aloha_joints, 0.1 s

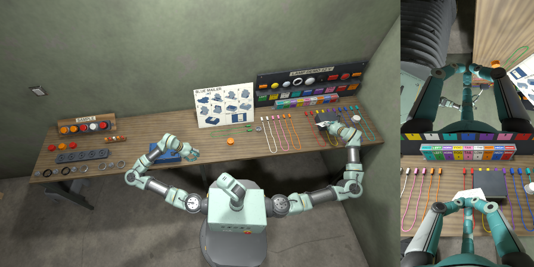R joints 90 79 -70 76 -105 71 -93, 580 -596 1018, 76 10 -64, -20 -90 -38, 0, tips 0 -10 147, 5 -2 144, -3 4 145. L joints 105 74 -78 125 -85 97 62, 355 237 1008, 5 -53 -85, 82 51 -27, 9, tips 0 13 146, 11 -6 146, -11 -6 146. Torso joints 246. Base. Camera -275 43 2238, 54 12 -83, 6 -99 -10
[1.831, 1.284, -1.360, 2.175, -1.480, 1.687, 1.088, 0.06, 0.000, 0.013, 0.146, 0.011, -0.006, 0.146, -0.011, -0.006, 0.146, 1.574, 1.379, -1.217, 1.323, -1.826, 1.247, -1.618, 0.00, 0.000, -0.010, 0.147, 0.005, -0.002, 0.144, -0.003, 0.004, 0.145, 0.246, 0.000, 0.000, 0.000]

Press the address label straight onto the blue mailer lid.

[1.831, 1.282, -1.360, 2.176, -1.480, 1.686, 1.091, 0.07, 0.000, 0.013, 0.146, 0.012, -0.007, 0.146, -0.011, -0.006, 0.147, 1.572, 1.379, -1.217, 1.321, -1.825, 1.245, -1.619, 0.09, 0.000, 0.009, 0.137, -0.014, -0.008, 0.132, 0.014, -0.009, 0.131, 0.246, -0.017, 0.052, 0.001]
